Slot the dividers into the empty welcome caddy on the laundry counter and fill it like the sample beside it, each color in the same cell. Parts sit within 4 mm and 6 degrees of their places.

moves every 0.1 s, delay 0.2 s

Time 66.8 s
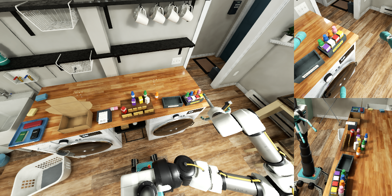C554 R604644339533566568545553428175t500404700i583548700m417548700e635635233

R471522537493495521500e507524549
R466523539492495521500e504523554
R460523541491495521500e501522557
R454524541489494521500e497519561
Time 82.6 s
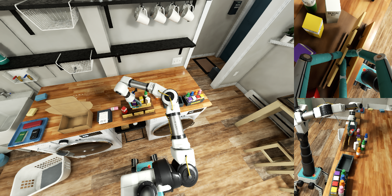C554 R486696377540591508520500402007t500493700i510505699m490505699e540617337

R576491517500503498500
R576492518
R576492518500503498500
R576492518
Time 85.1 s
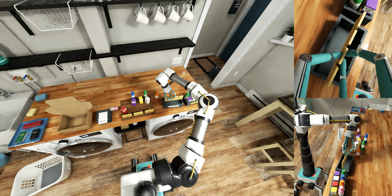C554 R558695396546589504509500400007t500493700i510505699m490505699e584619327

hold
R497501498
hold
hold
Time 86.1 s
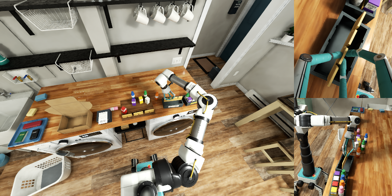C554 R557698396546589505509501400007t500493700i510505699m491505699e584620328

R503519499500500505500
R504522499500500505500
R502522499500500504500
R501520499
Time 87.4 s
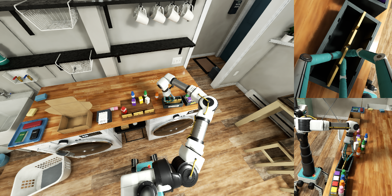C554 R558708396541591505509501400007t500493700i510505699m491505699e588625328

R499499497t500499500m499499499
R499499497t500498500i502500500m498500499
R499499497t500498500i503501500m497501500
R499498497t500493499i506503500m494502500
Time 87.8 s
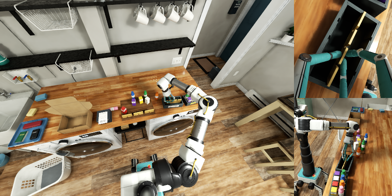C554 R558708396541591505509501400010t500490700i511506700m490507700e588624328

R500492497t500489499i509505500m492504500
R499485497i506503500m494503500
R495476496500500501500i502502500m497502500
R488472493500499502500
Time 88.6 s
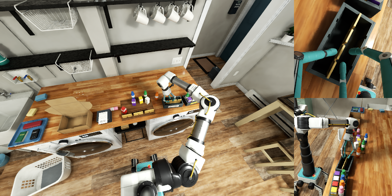C554 R552700392538592505511501401031t500478699i519511700m481510699e587621327

R431494465498496506500
R430496464498496507500e477495509
R430497464498496507500
R430497465498496507500
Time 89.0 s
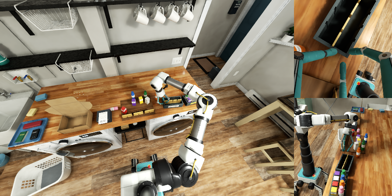C554 R531698382532595505515500401031t500478699i518511700m481511699e581619329

R432498466499496506500
R436500468499496506500
R444501472499496506500
R454503477499497505500
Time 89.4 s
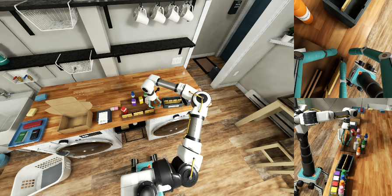C554 R513698374527596505519500402031t500478699i518511700m481511699e572618332

R467505483499497504500
R478505489499498503500
R487504493
hold
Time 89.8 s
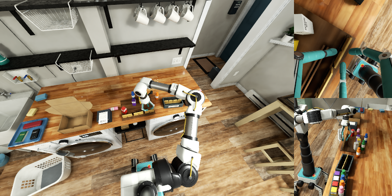C554 R499700367522597505523500403031t500478699i518511700m481511699e566618335

hold
hold
R499499499
hold
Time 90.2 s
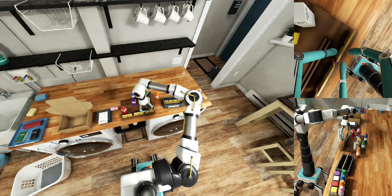C554 R497701366520598504523499403031t500478699i518511700m481511699e566619335

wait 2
R499504499
R498509499500501500500e501503501
R498515499e500505502
R498518499
R499517499
R499514498
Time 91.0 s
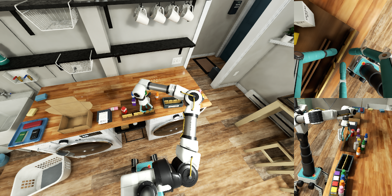C554 R497704366520598504523499403031t500478699i518511700m481511699e565620336

R499509498
R499504498
hold
hold
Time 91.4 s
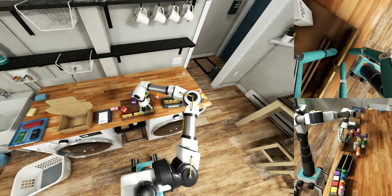C554 R497708366520598504522499403031t500478699i518511700m481511699e565621336

hold
Rt500507501i491495500m509495500
hold
Rt500508501
Rt500510499
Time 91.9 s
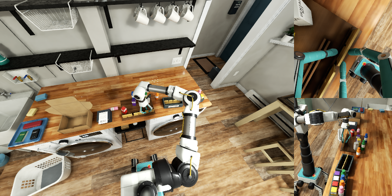C554 R497708366520598504523499403015t500485700i511506700m489506700e565622336

Rt500511498
hold
Rt500510498i500498500
Rt500512497i500496499m501497499
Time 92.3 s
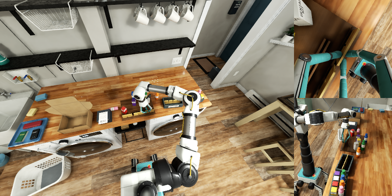C554 R497708366520598504523499403009t500492699i510507700m490507700e565622336

Rt500513496i499494499m501495499
Rt500514495i499492498m502491499
Rt500514494i499489497m502489498
Ri498486497m502486498
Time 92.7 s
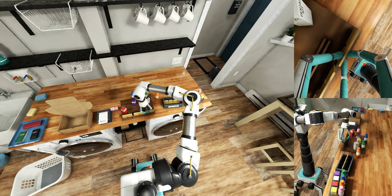C554 R497708366520598504523499403008t500495700i510508700m490508700e565622336

hold
hold
R500493498
R500485498
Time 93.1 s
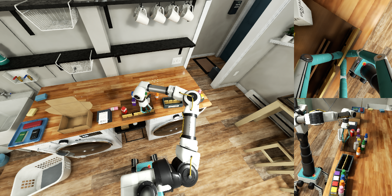C554 R497708366520598504523499403007t500494700i510506700m490506700e565622336

R501473498500496501500
R502464498501491501500
R511461501501484502500
R522463504501479502500
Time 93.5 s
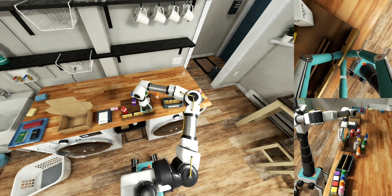C554 R497703366520598505525500403007t500493700i510506700m490506700e566619335

R536470508501475502500
R547477512501474502500
R554483514501473501500e555505477
R558487516501473500500e556507474
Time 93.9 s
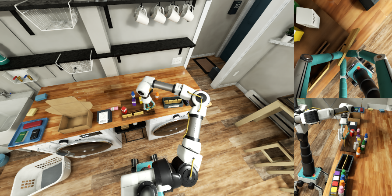C554 R508692369515598511550502414007t500493700i510506700m490506700e578617330

R560490516502473500500
R561491516502472500500
R562493516503472500500
R563493517503472499500
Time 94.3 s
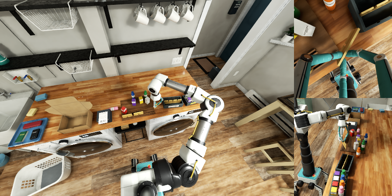C554 R523689374511598515570503429007t500493700i510506700m490506700e594619322

R563494517503473498500
R563494517504473498500
R562495516504473498500e541521465
R562496516505473498500e538520464
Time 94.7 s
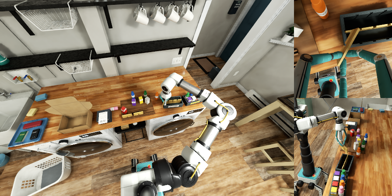C554 R544688381506597522589505455007t500493700i510506700m490506700e608626313

R561498516505473497500
R559499516505473497500
R555503514505474496500
R549505513505475496500
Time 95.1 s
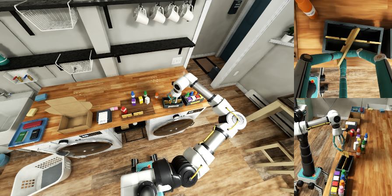C554 R560687386501596527598505479007t500493700i510506700m490506700e618632303

R540508510505479496500
R529509507505482497500
R518509504504487498500
R510508501503491498500
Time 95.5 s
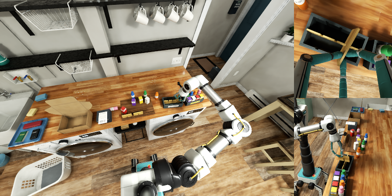C554 R574690390497595532600501505007t500493700i510506700m490506700e624637296

R504506500
hold
R499501499500499500500
hold
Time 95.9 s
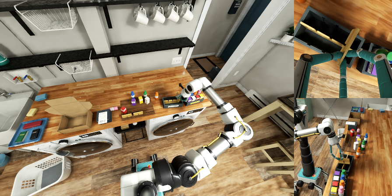C554 R576692391497594533599500510007t500493700i510506700m490506700e625639294

R499498498
hold
hold
hold
hold
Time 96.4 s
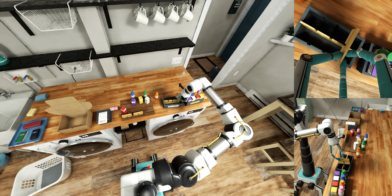C554 R576692391496594533599500511007t500493700i510506700m490506700e626640293

R499498499
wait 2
R498500499499501498500
R497501498499502497500
R497504498498502496500
R498506498
R498508498
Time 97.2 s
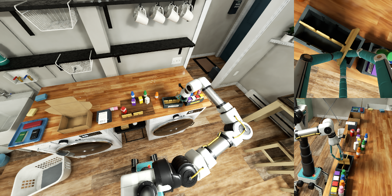C554 R576693391499595532600498509007t500493700i510506700m490506700e625639295

R499508498500500500500
R499507497
R499505496
R499504497
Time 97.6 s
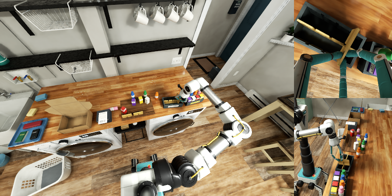C554 R576696391500595531600497509007t500493700i510506700m490506700e625639295

R499504498498500500500
R499505502495500499500
R498507505491500499500
R497509507490500498500e486491520
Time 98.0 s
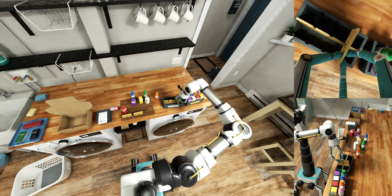C554 R576697391500596529600497509007t500493700i510506700m490506700e624640296

R497511506490500499500
R498514503
R499517500
R500519499
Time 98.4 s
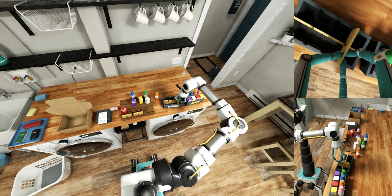C554 R575701392501598520600497509007t500493700i510506700m490506700e620637301

R499517498
R499512498
hold
Rt500504499i499499500m500499499
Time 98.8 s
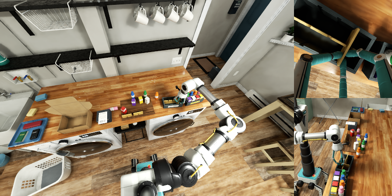C554 R576707392501598519600497509007t500493700i510506700m490506700e620639302

Rt500506497m500499498
Rt500508496m500498497
R499498499t500511495i499496499m501495497
Rt500508496m501495498
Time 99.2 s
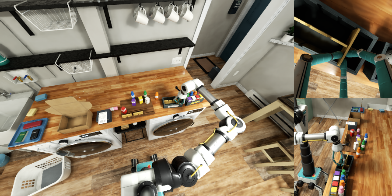C554 R576707392501598519600497509008t500494699i509508700m490508699e621639301

Rt500502500i500498500m500498501
R500498499t500498501i501500500m500500501
Rt500498501i502500500m499500501
R501498499t500498500i502501500m498501500
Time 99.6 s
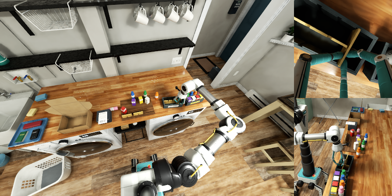C554 R576707392501598519600497509009t500493699i510508700m490508699e621639301

Rt500498500i503501500m497501500
R501498499i502501500
R500492498i501500500
R499485498
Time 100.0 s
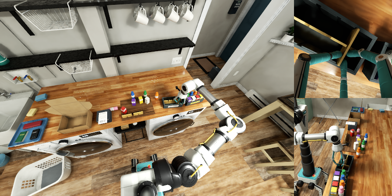C554 R576707392501598519600497509014t500490699i512509700m488509699e621639301

R496474498500504500500
R490467496499509500500i499500500m501499500
R473470491499516500500t500497500i499499500m502498500
R454477486498521500500i499498500e484483516
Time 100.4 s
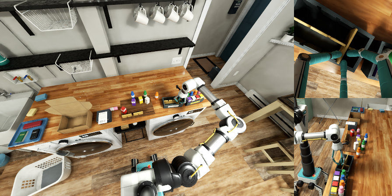C554 R575700392501598519600498505014t500490700i512509700m488509699e620638302

R438486481498524501500m501498500e479481521
R429492479499526501500
R425496477499527501500
R424498476499527500500i500499500
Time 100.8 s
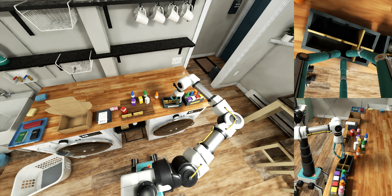C554 R558696387505599516598498480014t500487700i511507700m489507699e614632308

R423499476499527500500
R423500475499527500500e457482532
R423500476500527500500e453482531
R423500476500527500500e449482530
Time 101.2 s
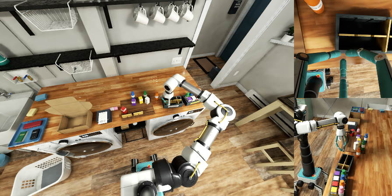C554 R538696381509599514590498457013t500487700i511507700m489507699e603626318

R423500476500527500500e444484530
R423500476500527500500
R423500476501527500500
R423501475501527500500
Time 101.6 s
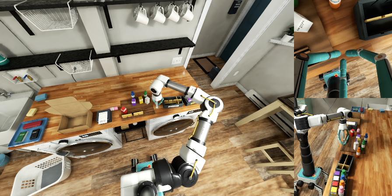C554 R516696374513599511575497433013t500487700i511506700m489507699e586620327

R423501475502527499500
R423502476502527499500e430492517
R426503477502526499500e430494513
R431504478502525499500e433496509
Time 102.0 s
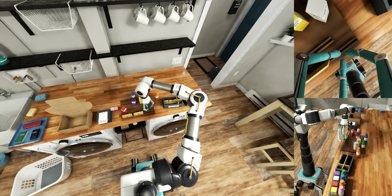C554 R493697367517598508553498415013t500487700i511506700m489507699e565617334

R441505481502522499500e442499506
R453505484502518499500
R467505489501513499500
R480505492501509500500
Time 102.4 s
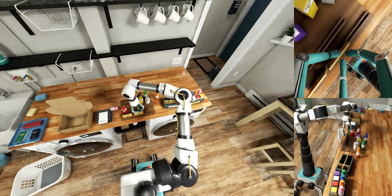C554 R475699361520598505531499405013t500487700i511506700m489507699e547616337

R489504496
hold
hold
hold
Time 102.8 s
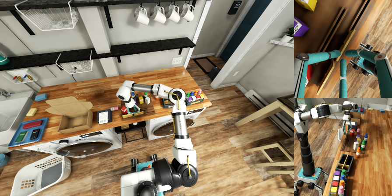C554 R470700360520598504523499403013t500487700i511506700m489507699e542617337

R499499498
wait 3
R500504499t500494500i505503500m495502500
R500509500500500499500t500491500i507504500m492504500
R500515500
R499518500
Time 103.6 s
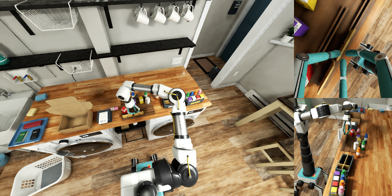C554 R470701360520598504523499403023t500482700i515509700m485509699e542617338

R499518499
R499515499
R499510499
hold
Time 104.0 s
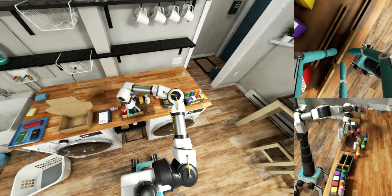C554 R470707360521598504523499403030t500478700i518510700m481511699e541620338

hold
hold
hold
hold
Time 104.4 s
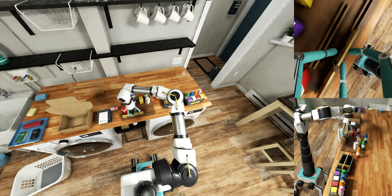C554 R470708360521598504523499403030t500478700i518510700m481511699e541621339

hold
hold
R500500499
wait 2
R499499498t500508501i491495500m508495501
hold
Rt500509500m508495500
Rt500512498
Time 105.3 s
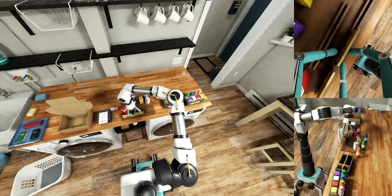C554 R470709360521598504523499403017t500485700i512507700m487507700e541621339

hold
R499499499t500508498
Rt500510497i500498499m501498499
Rt500513496i500496498m502496498
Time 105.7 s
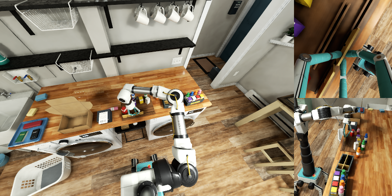C554 R470709360521598504523499403009t500493700i509507700m490507700e541621339

Rt500514495i500493497m502494498
Rt500514495i500490498m503491498
Ri499487498m503488498
Rt500515494i498485498m503486498
